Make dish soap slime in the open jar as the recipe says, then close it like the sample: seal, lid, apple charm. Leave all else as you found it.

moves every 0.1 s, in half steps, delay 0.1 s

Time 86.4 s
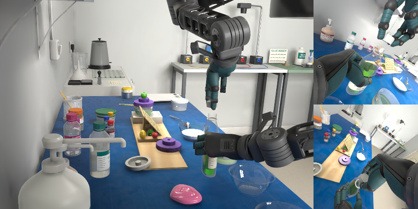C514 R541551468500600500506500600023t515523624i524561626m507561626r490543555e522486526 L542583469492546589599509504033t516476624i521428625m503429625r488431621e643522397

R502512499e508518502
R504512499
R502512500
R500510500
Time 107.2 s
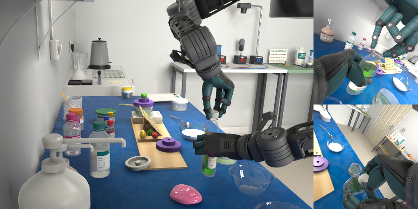C514 R543558467500600500583500556023t514523624i524561625m507561625r490543555e523494538 L542583469492546589599509504033t516477625i521429625m503429625r488431621e643522397

R498502500500582500500e507524567
R498502500500582500500t502515496i499494498m499493497
R500502498500580500500t502517496i499492498m500492497
R500502500500580500500t503518495i499492497m500491496
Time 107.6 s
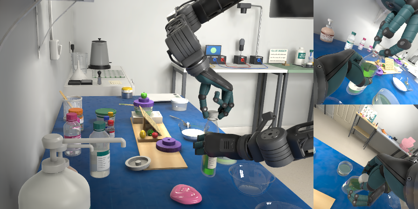C514 R543558467500600500600500500023t514524624i524562625m506561625r490543555e525499552 L542583469492546588599509504033t517477625i521429625m503429625r488431621e643522397

R498502500500582500500
R498502500500582500500 L500500500
R498502500500582502500 L500502500500500502500
R498502500500582502500 L500502498
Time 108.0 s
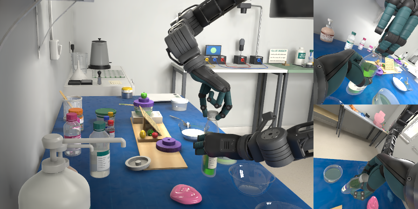C514 R542558466500600500583500444022t514524624i524561625m506561625r490543555e530502567 L542583469492546589599510504033t517477625i521429625m503429625r488431621e643523397

R500502502500582500500 L502504499500500502500
R500502502500580500500 L502504499500498502500
R500502502500580500500 L502506499499498504500
R501502502500582500500
